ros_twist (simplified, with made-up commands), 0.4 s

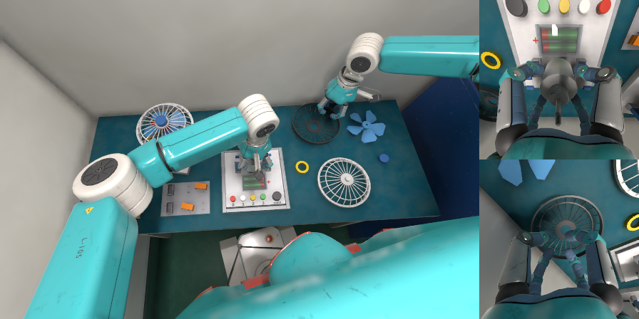R 485 -295 96, -1 1 -100, 0 100 1, 30, tips 0 -22 123, 21 0 123, 0 21 123, -21 0 123. L 396 -8 102, 0 0 -100, -53 85 0, 62, tips 0 37 122, 37 0 123, 0 -38 123, -37 0 123. Base. Camera 168 91 694, 37 -9 -93, -29 -96 -2

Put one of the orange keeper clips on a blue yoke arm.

right_twist: {linear: {x: 0.000, y: 0.000, z: 0.000}, angular: {x: 0.00, y: 0.00, z: 0.00}}
right_gripper: {position: 0.030}
right_thumb: {thumb_x: 0.000, thumb_y: 0.000, thumb_z: 0.000}
right_index: {index_x: 0.000, index_y: 0.000, index_z: 0.000}
right_middle: {middle_x: 0.000, middle_y: 0.000, middle_z: 0.000}
right_ring: {ring_x: 0.000, ring_y: 0.000, ring_z: 0.000}
left_twist: {linear: {x: 0.000, y: 0.000, z: 0.012}, angular: {x: 0.00, y: 0.00, z: 0.00}}
left_gripper: {position: 0.065}
left_thumb: {thumb_x: 0.000, thumb_y: 0.002, thumb_z: 0.003}
left_index: {index_x: 0.000, index_y: 0.000, index_z: 0.000}
left_middle: {middle_x: 0.000, middle_y: 0.000, middle_z: 0.000}
left_ring: {ring_x: 0.000, ring_y: 0.000, ring_z: 0.000}
cmd_vel: {linear: {x: 0.000, y: 0.000}, angular: {z: 0.000}}
